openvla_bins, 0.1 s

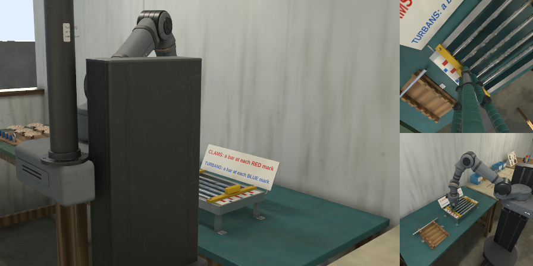R -64 132 1654, 9 95 30, 68 17 -71, 22. Base. Camera 580, 2 -98 -20

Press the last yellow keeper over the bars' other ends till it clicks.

127 127 127 128 128 128 25 128 128 128
